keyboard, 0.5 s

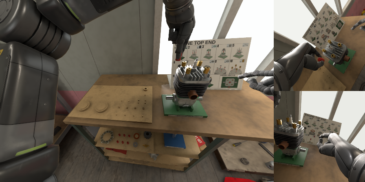R 359 230 232, -32 82 47, 30 -38 87, 0, tips 33 78 94, 29 110 121, 5 40 64, -10 38 59, -22 37 55. L 143 116 334, -1 100 0, -59 -1 -81, 5, tips 16 -33 124, 16 -59 125, 7 -46 62, -10 -43 56, -22 -42 50. Base. Head 25 30. Camera 409, -5 64 77, 100 8 0

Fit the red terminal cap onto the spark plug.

R> d1 L> d65 r7 w5 q8 x5
